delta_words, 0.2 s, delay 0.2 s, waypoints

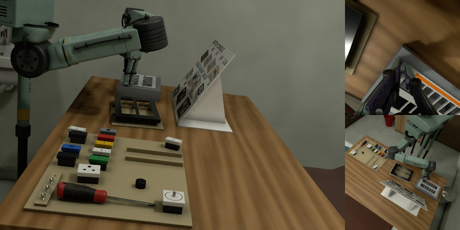R -125 387 1651, 0 100 0, -62 1 78, 7. Base. Camera 454, 4 29 96, 99 -14 0

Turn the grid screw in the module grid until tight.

R left 2 away 6 tipaway 1 cw 50 close 7 B499500500
